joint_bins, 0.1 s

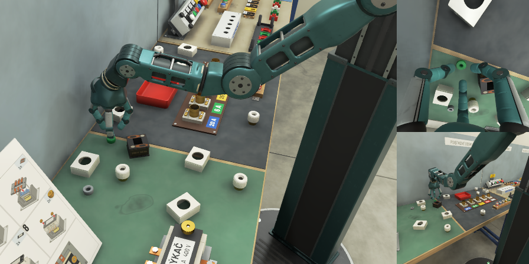R joints 52 39 60 -13 -61 -159, 418 -462 50, 0 0 -100, -34 94 0, 36, tips 0 -26 153, 23 13 152, -22 13 152. Torso joints 667. Base. Camera 914 274 749, -60 -50 -62, -69 72 8

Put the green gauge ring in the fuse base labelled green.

128 129 119 127 135 130 62 128 128 128 128 128 128 128 128 128 128 128 128 128
